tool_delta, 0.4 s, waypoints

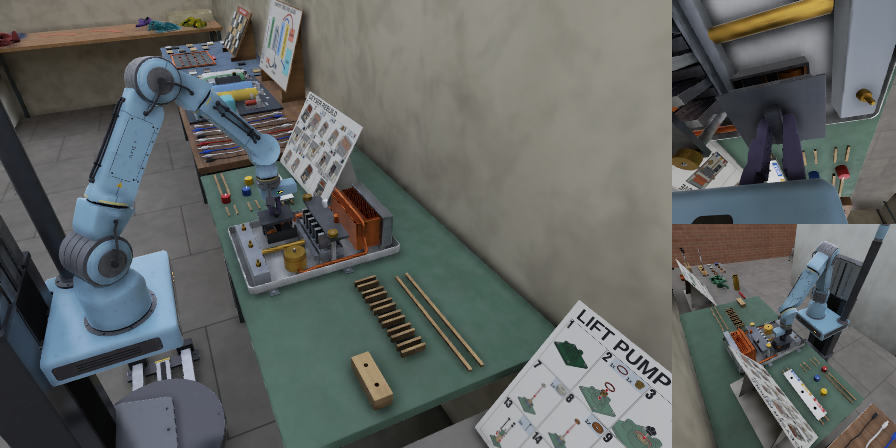R -208 685 1069, 2 100 -2, -92 1 -38, 13. Base. Camera 772, -2 57 82, 100 3 0

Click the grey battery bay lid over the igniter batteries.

R507497511500500500487 B500500500
